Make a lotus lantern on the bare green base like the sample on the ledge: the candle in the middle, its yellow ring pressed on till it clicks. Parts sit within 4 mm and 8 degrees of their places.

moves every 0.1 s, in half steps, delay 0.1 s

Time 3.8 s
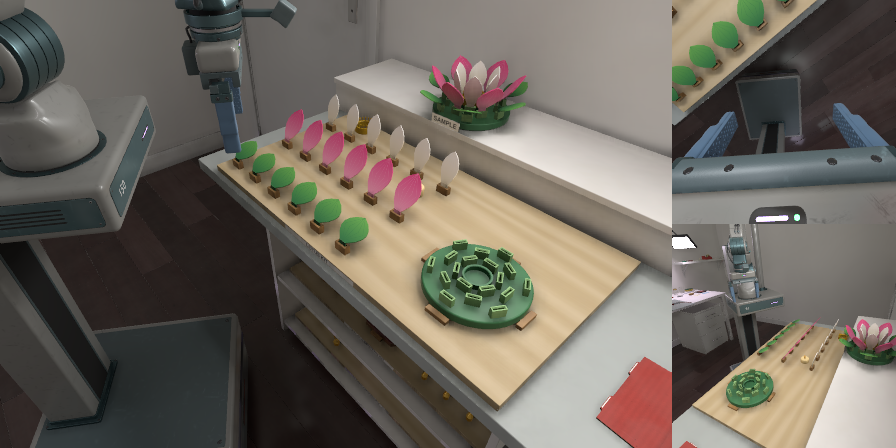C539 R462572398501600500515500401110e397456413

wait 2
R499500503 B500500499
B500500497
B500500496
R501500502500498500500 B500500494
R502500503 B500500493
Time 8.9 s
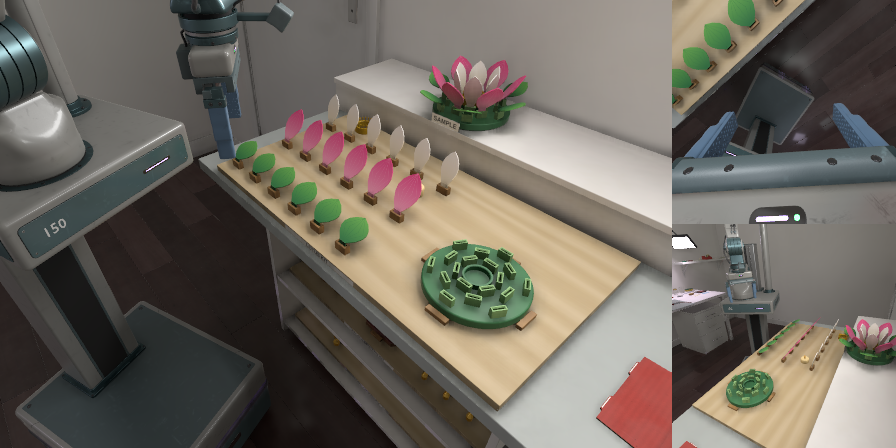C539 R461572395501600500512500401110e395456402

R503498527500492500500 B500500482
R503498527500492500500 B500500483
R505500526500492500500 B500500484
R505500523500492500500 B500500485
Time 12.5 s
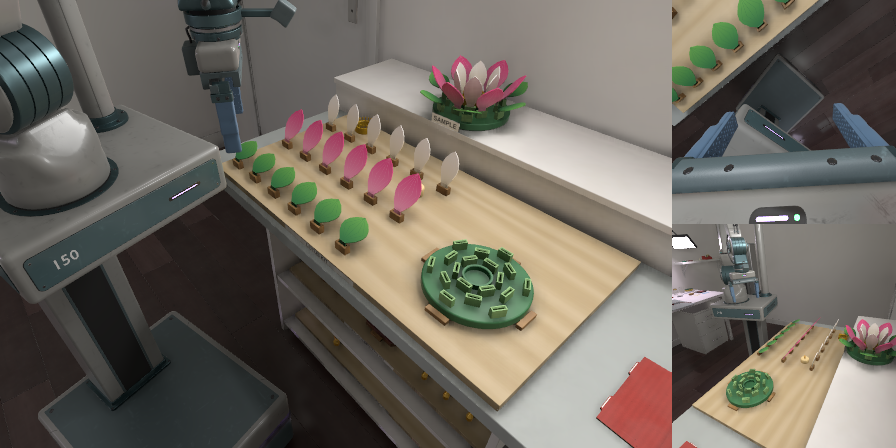C539 R462572398501600500515500401110e396454394

R478500517 B514500500
R481500515 B513500500
R481500515 B512500500
R483498514 B511500500
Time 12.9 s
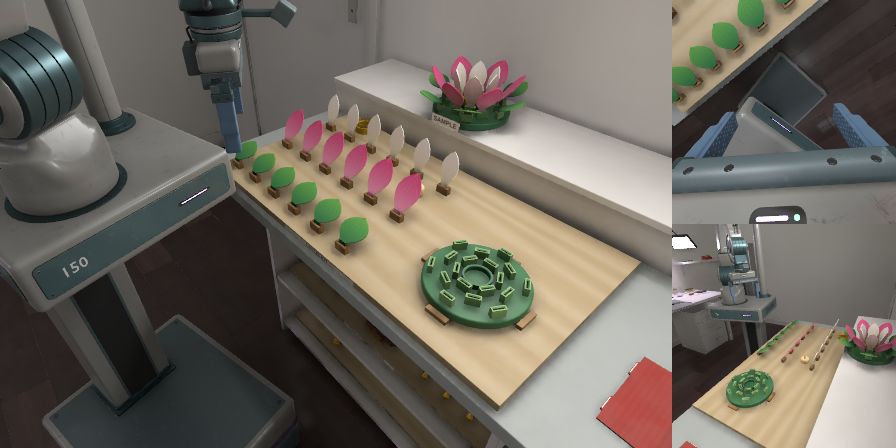C539 R462572398501600500515500401110e396454392

R485500510 B509500500
R488500508 B508500500
R491500508 B506500500
B504500500
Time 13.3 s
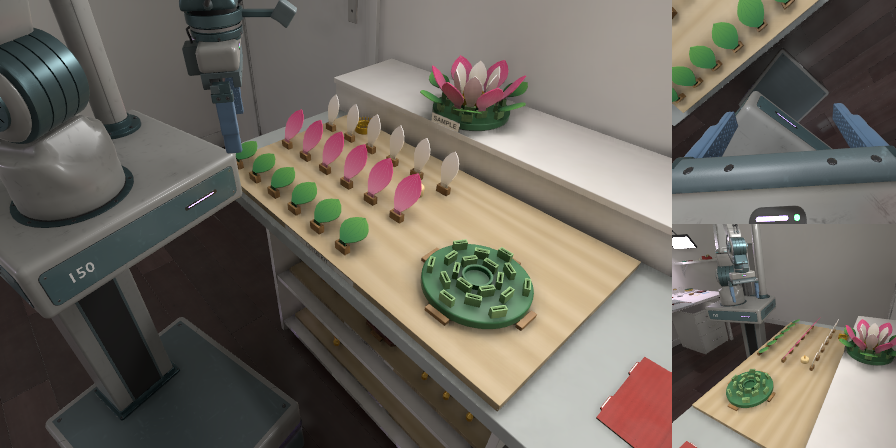C539 R462572398501600500515500401110e396454391

R497498502
R498498501
hold
hold
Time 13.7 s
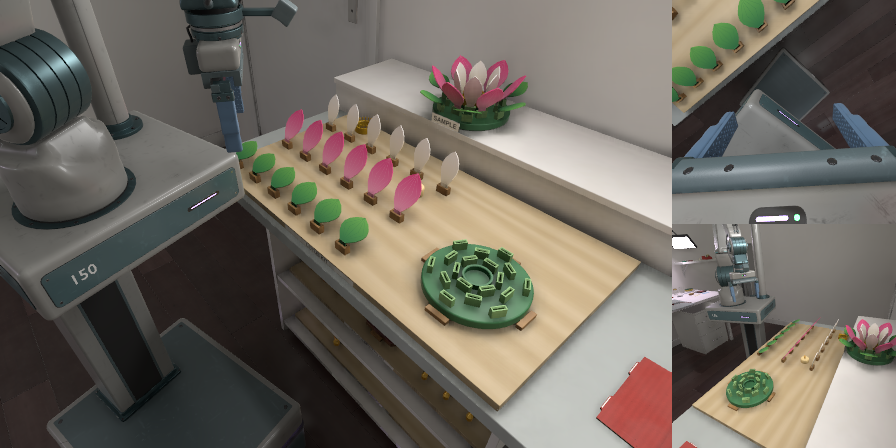C539 R462572399501600500515500401110e396455390

hold
R515502509500500500460
R535506520500500500460
R560518533500500500460
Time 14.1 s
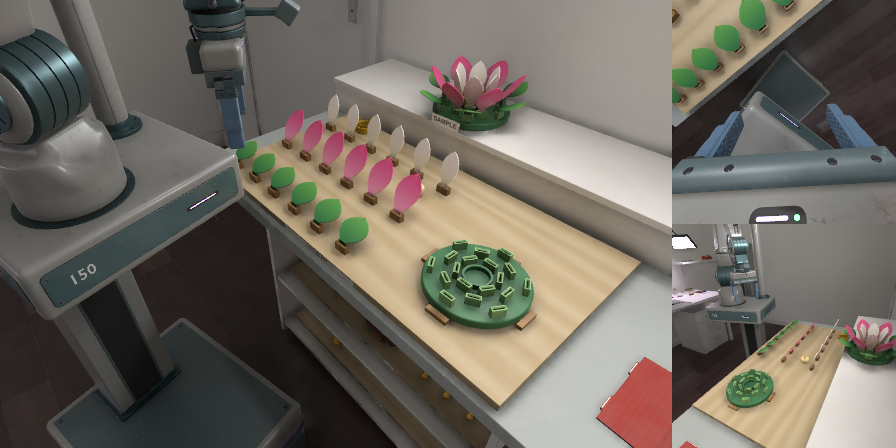C539 R465572400501600500515500401070e401454389

R575530542500500500460
R584540548
R588544550
R588544550
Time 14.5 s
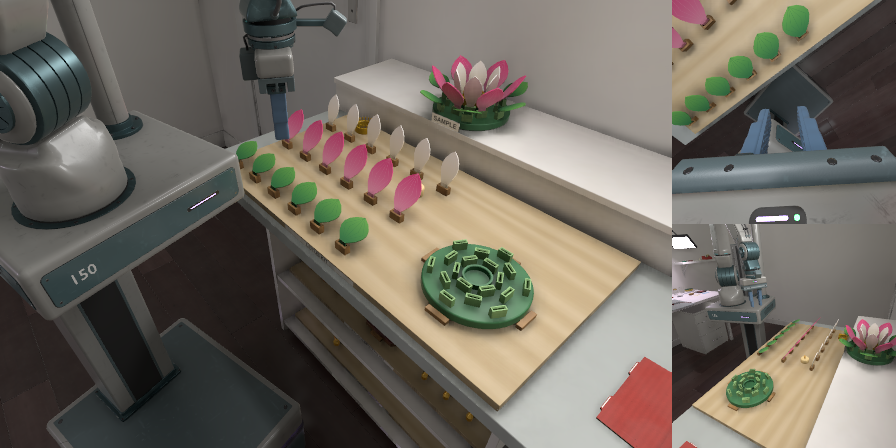C539 R481580410500600500515500401030e426457385

R587544549
R585546550499500498500
R585546550
R587544549
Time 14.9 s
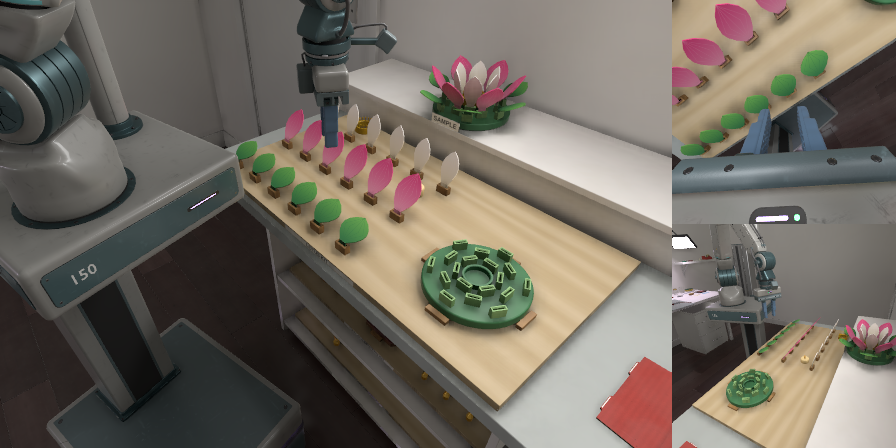C539 R497588419500600500515500401030e444464386

R587544549500502500500
R587544549
R587544549
R585546547
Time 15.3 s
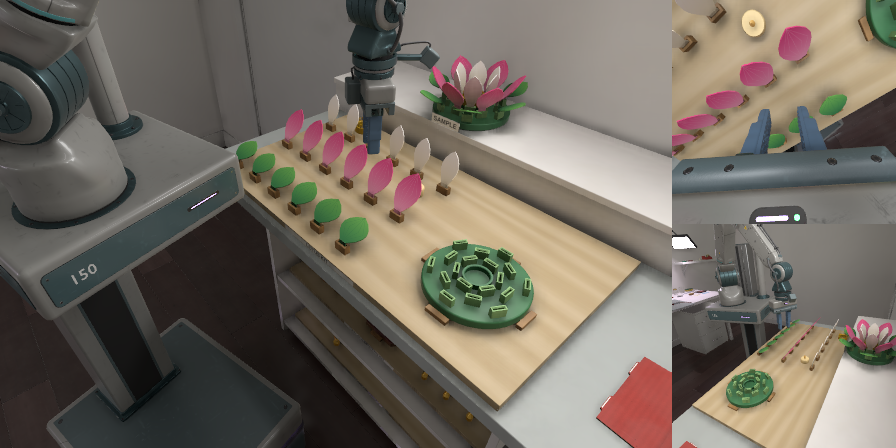C539 R515597429499600500514500401030e462475391

R584548548
R580552546
R572554541
R551552527499500498500
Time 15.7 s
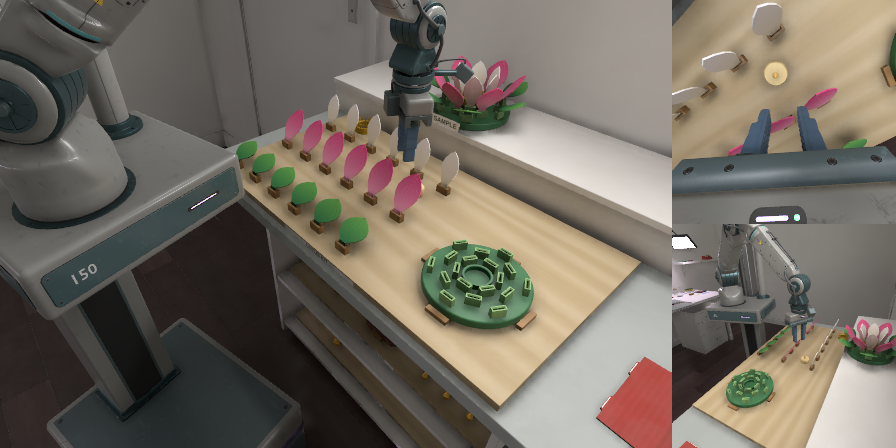C539 R531608439499600500514500401030e476490398

R527544516
R509526506
hold
hold
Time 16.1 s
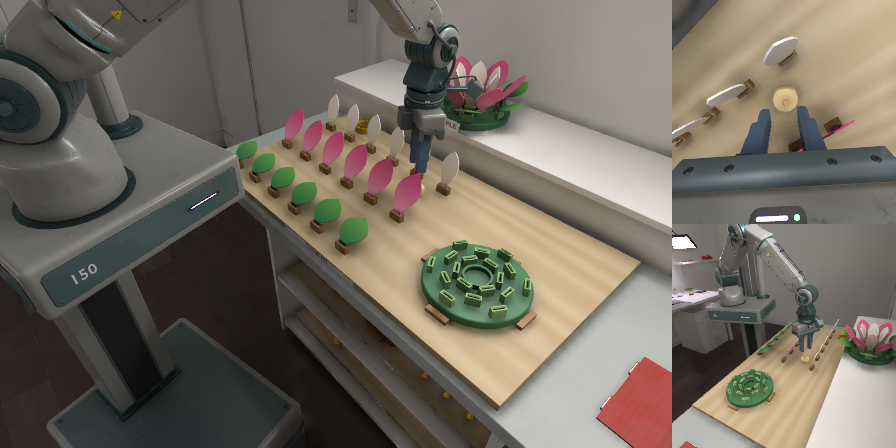C539 R537615442500600500514500401030e482500402

hold
hold
hold
R499514498
R498530497
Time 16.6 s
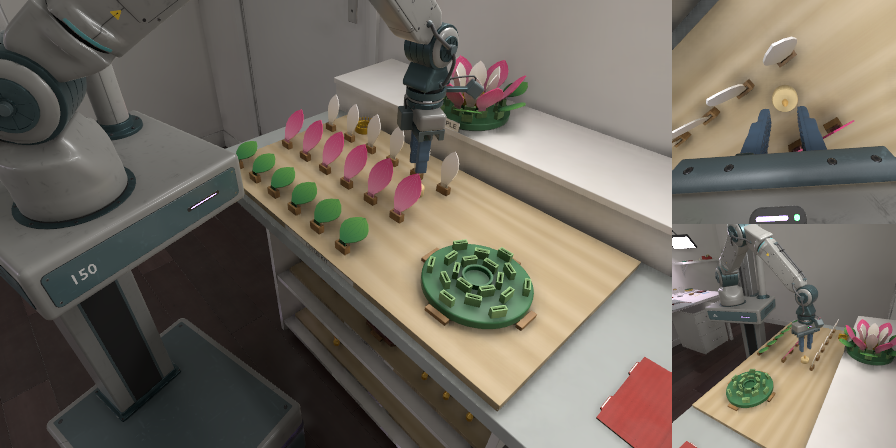C539 R537615442500600500514500401030e482500402

R498542497
R501540497
R499534498
R500524500
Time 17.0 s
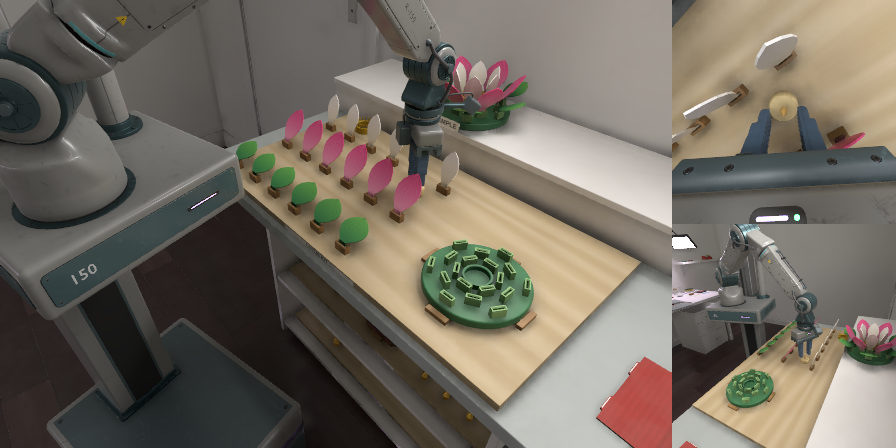C539 R536624441500600500514500401030e485505403

hold
hold
hold
R500500500500498500477
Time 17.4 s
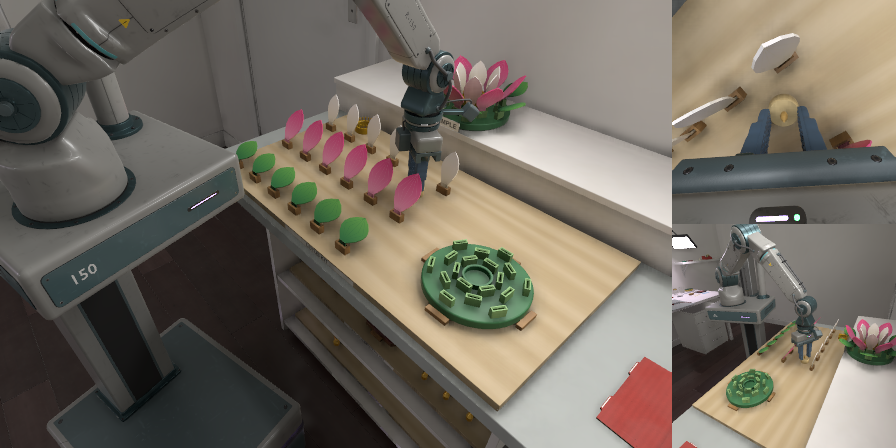C539 R536626442500600500514500401030e485506404

hold
hold
hold
hold
R500500500500500500497
R500500500500500500504
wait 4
R500480500
R499456498
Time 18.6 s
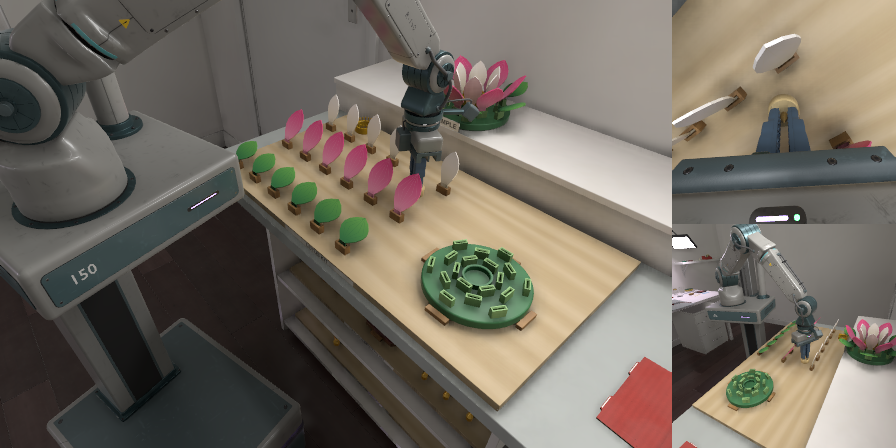C539 R536626442500600500515500401008e485506403

R501426494502494499500
R502410489500488500500
R505402475500484500500
R508406461501484502500
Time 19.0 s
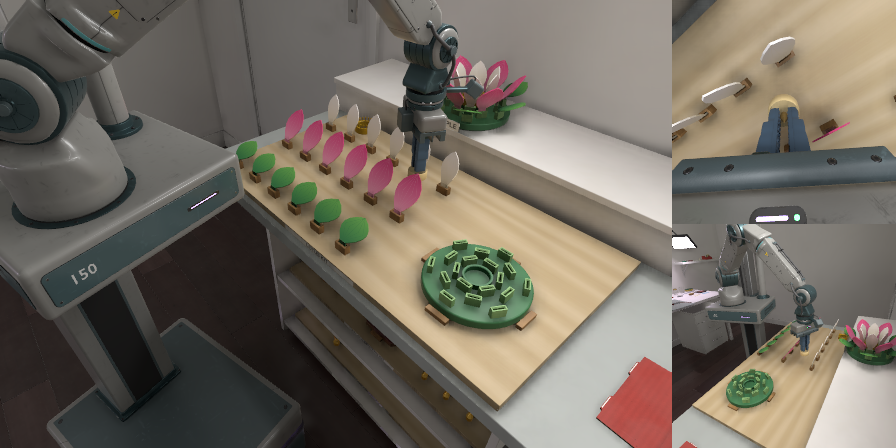C539 R537613441501600500519500402008e481498400

R515426438499484503500
R520454420499484503500
R524488405500484500500
R526512397500484500500
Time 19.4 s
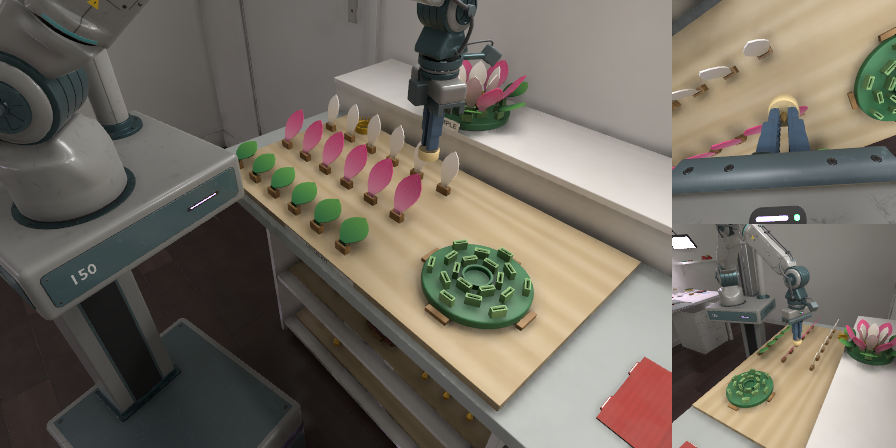C539 R540597427500600500532500405008e477490388

R526526393500484500500
R526532393500482500500
R525532391500482500500e513526432
R525532391498482501500
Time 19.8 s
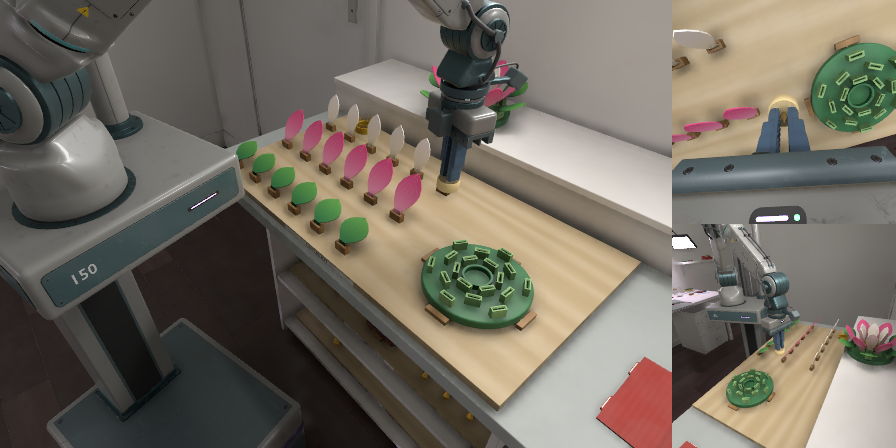C539 R545601408500600500541500409008e479492378

R527532394500484500500
R526534400500484500500
R521534415500486500500
R514532434500490500500
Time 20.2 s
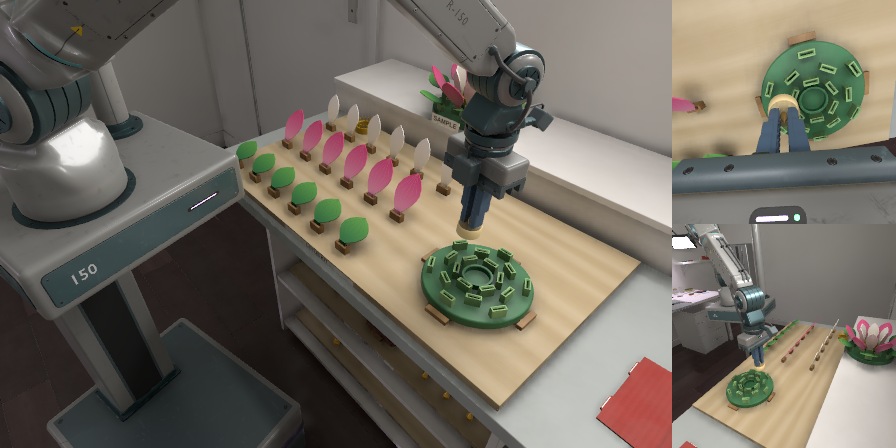C539 R550608386500600500552500415008e481499365

R508528464
R503524486
hold
R501504502
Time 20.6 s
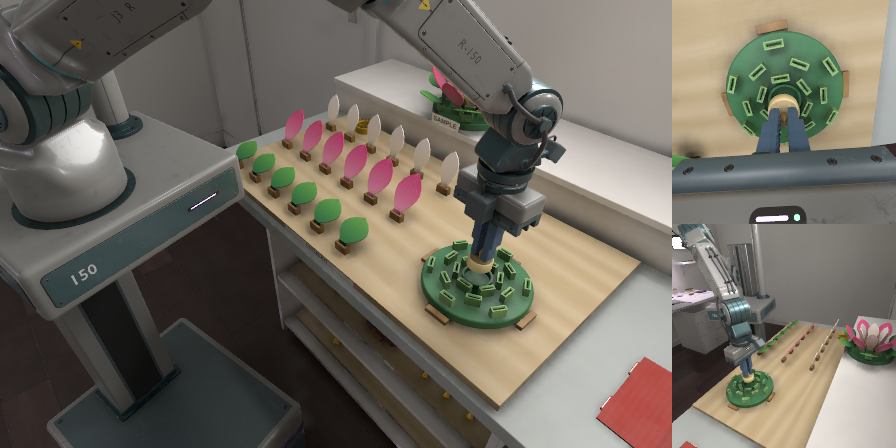C539 R553615376500600500556500417008e483504360

hold
hold
R500512500501500494500
R500522500502500489500
